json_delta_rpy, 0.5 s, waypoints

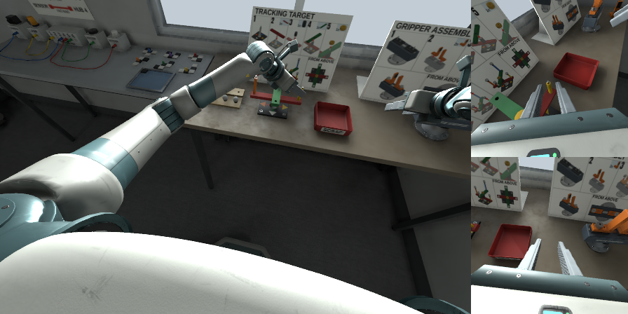R 686 -403 157, 71 -4 -71, -6 -100 0, 44. L 773 -90 112, 45 -61 -65, -81 -59 -1, 34. Base. Camera 124 14 567, 53 13 -84, 23 -97 0

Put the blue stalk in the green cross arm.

{"right": {"position": {"x": -0.2, "y": -0.3, "z": 0.1}, "rotation": {"roll": -0.1, "pitch": 0.0, "yaw": 0.0}}, "left": {"position": {"x": -61.0, "y": 1.9, "z": 102.2}, "rotation": {"roll": 0.0, "pitch": 0.3, "yaw": 6.0}}, "base": {"forward": 0.1, "left": -0.1, "turn_left": 0.0}}
